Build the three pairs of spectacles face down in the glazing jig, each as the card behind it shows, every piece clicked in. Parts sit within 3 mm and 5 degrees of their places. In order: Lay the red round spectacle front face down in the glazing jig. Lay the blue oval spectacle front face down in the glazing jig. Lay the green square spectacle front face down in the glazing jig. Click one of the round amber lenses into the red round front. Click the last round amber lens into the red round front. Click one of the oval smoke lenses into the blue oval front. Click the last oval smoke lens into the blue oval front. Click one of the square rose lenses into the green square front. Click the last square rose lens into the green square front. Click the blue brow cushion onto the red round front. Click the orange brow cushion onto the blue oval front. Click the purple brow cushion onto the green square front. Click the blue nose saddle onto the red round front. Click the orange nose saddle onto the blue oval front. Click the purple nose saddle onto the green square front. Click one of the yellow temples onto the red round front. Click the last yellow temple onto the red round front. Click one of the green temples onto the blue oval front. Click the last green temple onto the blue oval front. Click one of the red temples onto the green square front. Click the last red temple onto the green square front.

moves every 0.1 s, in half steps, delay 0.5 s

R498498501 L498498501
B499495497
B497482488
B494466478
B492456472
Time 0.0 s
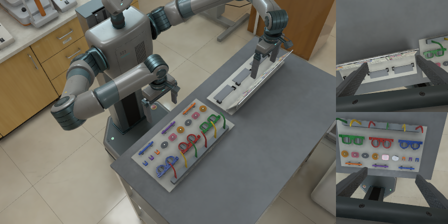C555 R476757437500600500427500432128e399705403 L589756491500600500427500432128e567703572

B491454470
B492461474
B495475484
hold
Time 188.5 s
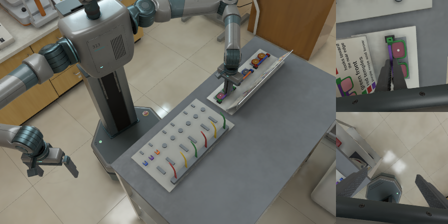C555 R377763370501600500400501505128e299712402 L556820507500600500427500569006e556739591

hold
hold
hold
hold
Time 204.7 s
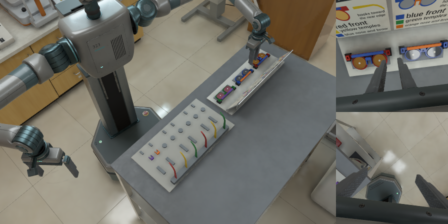C555 R377763370501600500400501505128e300712402 L594813557500600500432500427029e543726622

L393498395
L393498395
L393498395
L393498395
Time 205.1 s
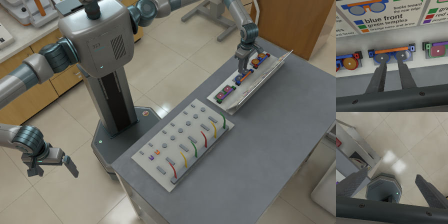C555 R377763370501600500400501505128e300712402 L576813538500600500432500427029e547731616

L392498394
L393500395
L393500395
L393498395e519538362
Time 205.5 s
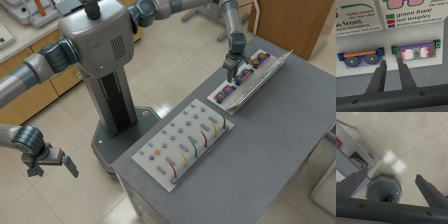C555 R377763370501600500400501505128e300712402 L559813522500600500432500427029e552736604

L393498395
L393498395
L393498395
L393498395
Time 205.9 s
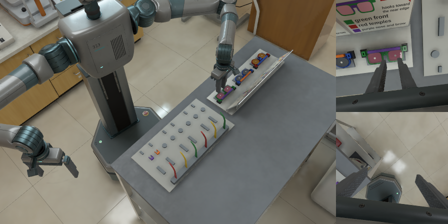C555 R377763370501600500400501505128e300712402 L543813505500600500432501427029e557743586

L393498395
L393498395
L393498395e464520347
L394498397
